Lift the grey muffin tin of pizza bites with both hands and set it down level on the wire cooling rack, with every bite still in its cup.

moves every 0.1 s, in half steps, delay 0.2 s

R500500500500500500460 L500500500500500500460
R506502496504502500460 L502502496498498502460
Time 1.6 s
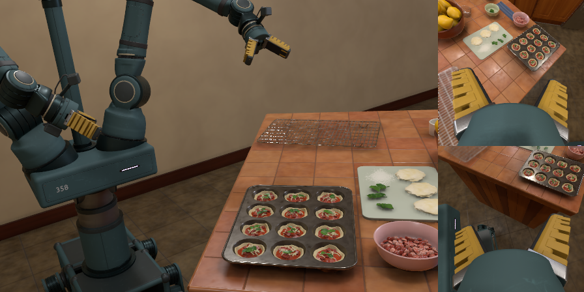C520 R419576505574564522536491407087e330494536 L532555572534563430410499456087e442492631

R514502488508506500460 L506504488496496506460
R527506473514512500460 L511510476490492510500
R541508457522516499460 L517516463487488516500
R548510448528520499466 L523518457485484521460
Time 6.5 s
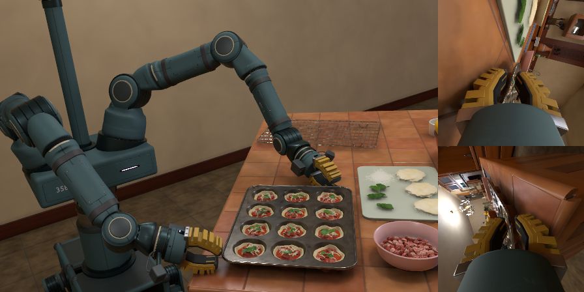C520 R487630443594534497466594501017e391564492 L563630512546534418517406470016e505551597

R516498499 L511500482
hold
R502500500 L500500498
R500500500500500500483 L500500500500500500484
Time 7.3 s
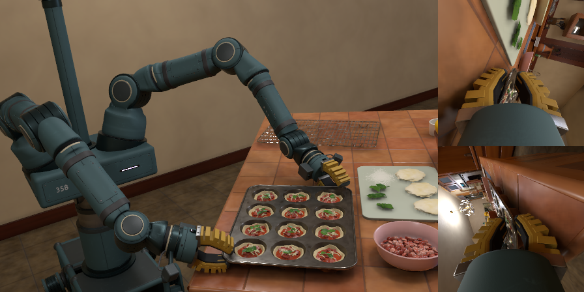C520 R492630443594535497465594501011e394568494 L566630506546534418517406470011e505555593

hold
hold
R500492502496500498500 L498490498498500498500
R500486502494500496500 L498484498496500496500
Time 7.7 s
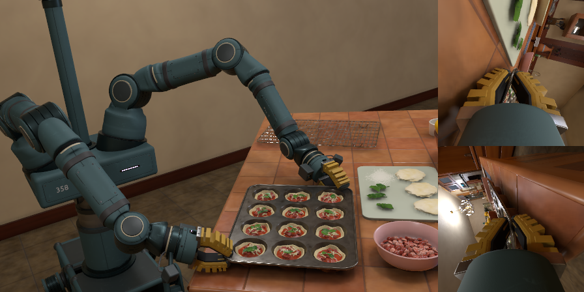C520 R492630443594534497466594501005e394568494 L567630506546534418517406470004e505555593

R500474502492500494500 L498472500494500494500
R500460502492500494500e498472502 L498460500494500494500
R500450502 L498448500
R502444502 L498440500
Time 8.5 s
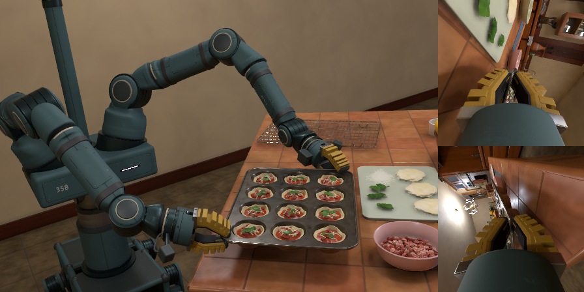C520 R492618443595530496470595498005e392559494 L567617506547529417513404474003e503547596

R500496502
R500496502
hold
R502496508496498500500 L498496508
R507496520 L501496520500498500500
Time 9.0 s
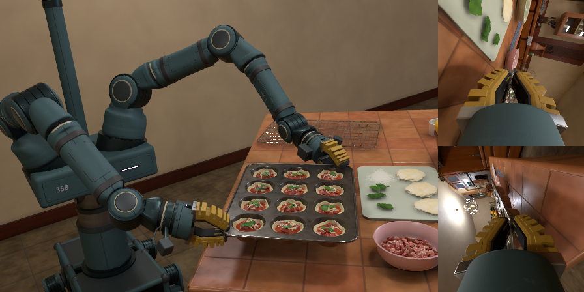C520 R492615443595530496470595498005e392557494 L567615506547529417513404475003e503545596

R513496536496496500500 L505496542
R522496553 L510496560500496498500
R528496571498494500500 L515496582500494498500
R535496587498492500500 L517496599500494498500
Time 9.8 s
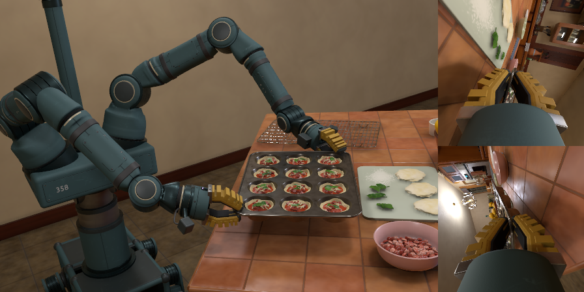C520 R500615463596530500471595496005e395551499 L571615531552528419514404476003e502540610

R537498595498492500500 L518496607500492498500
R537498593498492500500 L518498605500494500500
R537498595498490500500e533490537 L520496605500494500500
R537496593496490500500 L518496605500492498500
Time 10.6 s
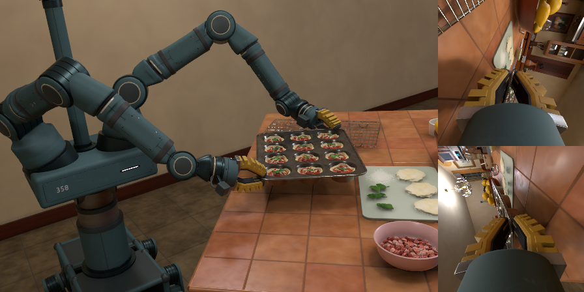C520 R516615503595529511471595492005e406546511 L580615577560527425516404478003e499536630

R537496597498492500500 L518498607500494500500
R539496597496492500500e540502555 L518498607500494500500
R539496597496492500500e538502559 L518496607500492500500
R539496597498492498500e536508557 L518496607500492498500
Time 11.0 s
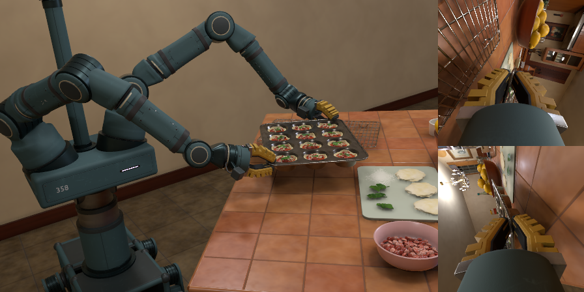C520 R524615523594529516472595491005e413547520 L584615601564527428517404479003e497537638

R539498597498492498500e534514557 L518498607500492498500
R539498599498492500500e534516557 L520498607500492500500
R539496597498492500500e532518557 L518498605502492500500
R537494597496492500500e530520557 L518496605502492500500
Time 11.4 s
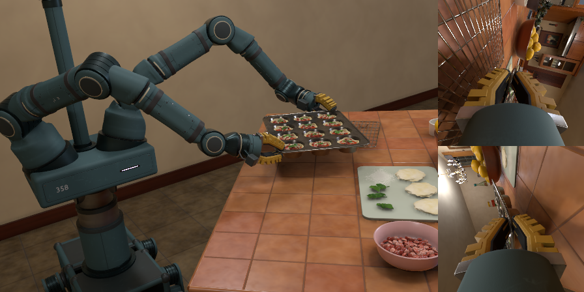C520 R533615544593529521473596489005e421549532 L588615625568527432518404480003e497541646

R537498597496492500500e528526559 L516498606500492500500
R539500595498492498500e526532559 L518500603500492498500
R537504589498492498500e524538555 L515504598500492498500
R533508581498492498500e522542551 L513510588500492500500
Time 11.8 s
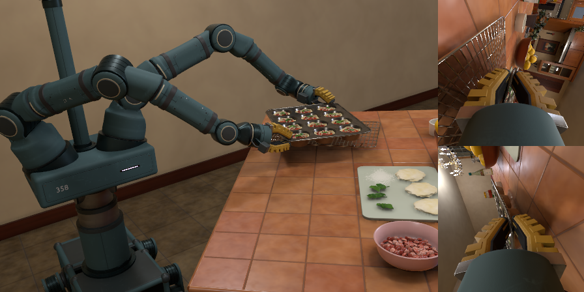C520 R541615565592530526473595487005e427553544 L592615648571528435520404481004e497549653

R526518569498494500500 L511520576
R522526555498496500500 L510526560500496500500
R515534533 L507534536
R506534514 L502534512
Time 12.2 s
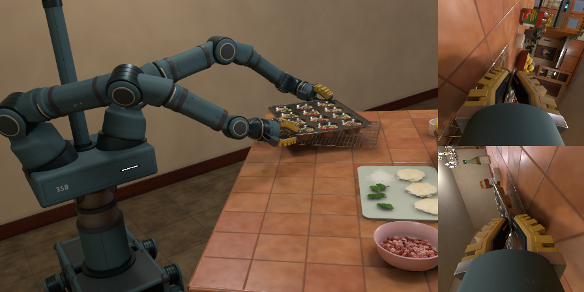C520 R549618582591530530473595486005e431562554 L595618668574527439521404482003e497561660

R500524502 L498524500502498500500
R500512502498498500500 L498510498
L500502498
hold
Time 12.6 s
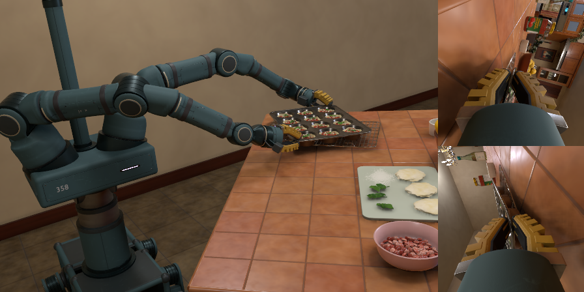C520 R550625586590530531473595486005e433571557 L596625673575528440521404482003e497571662

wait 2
R500500500 L500500496
R500504500498500500510 L500504496500500500510
R500504500500500506508 L500504496504500506508
R500502500504500512500 L500502496506500512500
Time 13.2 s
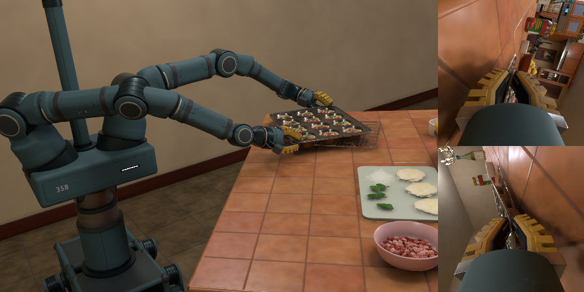C520 R551626587590530532473595486005e433572557 L596626673575528440521404482004e497571662

R502500498 L500500498504500510500
R500498494500500504500 L498498502
R494498498 L494500506
R490498494 L488500510
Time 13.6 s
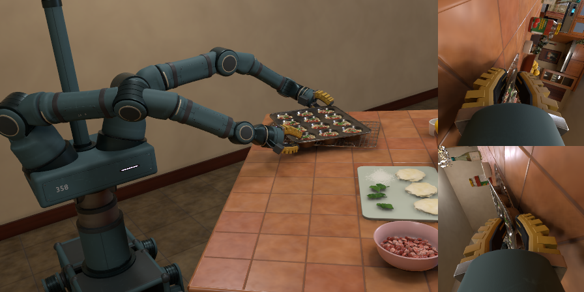C520 R551626587589533532469594489018e433573555 L596626672573533441526406479016e498570661

R482500493 L479500519
R474500491 L469500525
R470498489 L465498527
R468492487500500500504 L463492529500500500504
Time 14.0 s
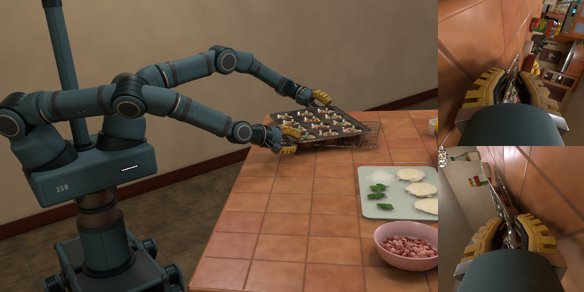C520 R548625586588534532468594489016e432569554 L594625675573534441526406479016e497568662

R468474487 L461472531
R468452489500500500540 L463454529500500502540
R476436491500500500540 L473438523500500502540
R484430495500500500540 L482428515500500500540
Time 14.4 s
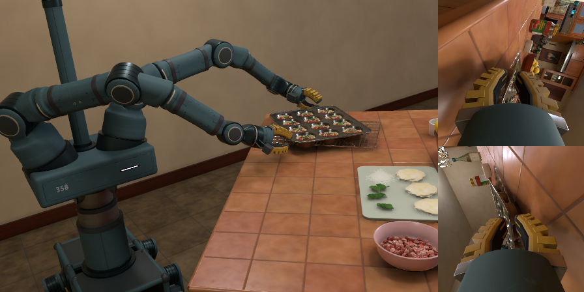C520 R541623583588534532468594489016e430558552 L586623681573534441526406479016e493561665

R490426496500500500540 L488424510500500500532
R492426498500500500532 L488426508
R494444496 L492444504
R496466498 L496466502
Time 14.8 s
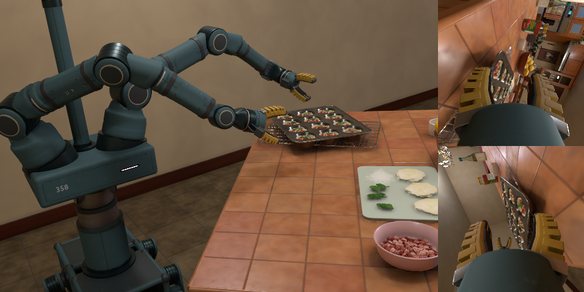C520 R537608582589534532468594489070e425544550 L581608685573534441527406479060e490549665

R500486500 L500488500
hold
L500498500
hold
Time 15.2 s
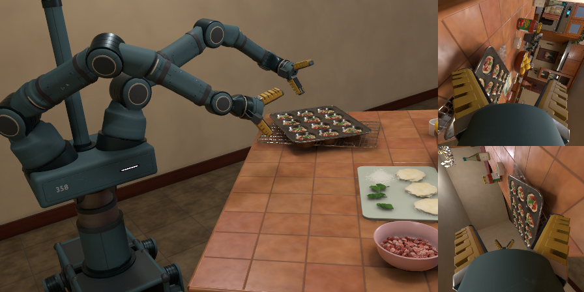C520 R536599581588534532468594489087e422539549 L580599686573534441527406479087e488544664

hold
hold
hold
hold
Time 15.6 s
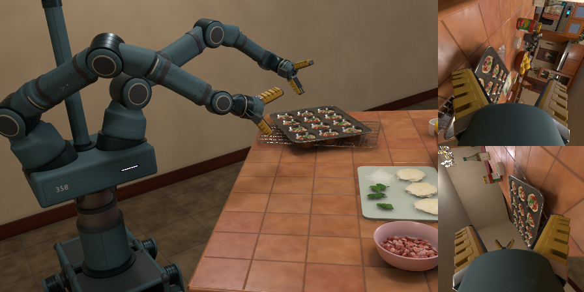C520 R536599581588534532468594489087e422539549 L580599686573534441527406479087e488544664

hold
hold
hold
hold
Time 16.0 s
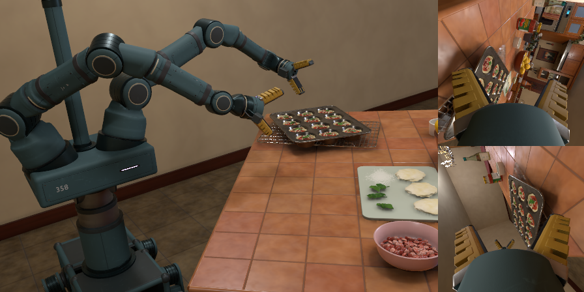C520 R536599581588534532468594489087e423539549 L580599686573534441527406479087e488544664

hold
hold
hold
hold
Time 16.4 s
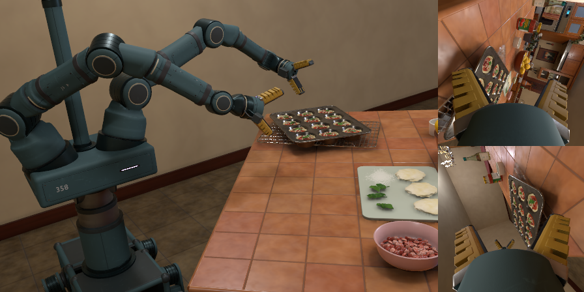C520 R536599581588534532468594489087e423539549 L580599686573534441527406479087e488544664

done
